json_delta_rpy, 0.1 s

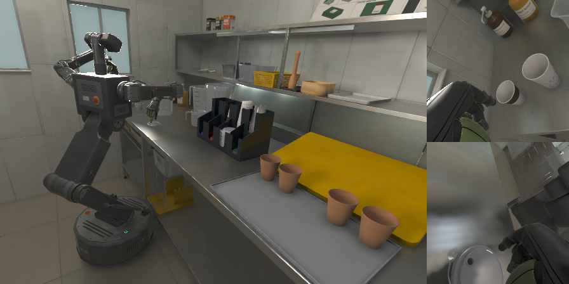R 386 -53 37, -7 14 -99, -93 -35 2, 55, tips 15 -1 124, 15 94 126, 6 43 74, -10 40 66, -21 39 59. L 487 451 297, 3 17 -99, -100 9 -1, 69, tips 15 12 123, 15 -101 125, 6 -43 74, -9 -41 66, -21 -39 59. Base. Camera -902 -1153 512, 85 39 -36, 44 -90 6

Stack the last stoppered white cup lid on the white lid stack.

{"right": {"position": {"x": -0.4, "y": 0.9, "z": -2.6}}}
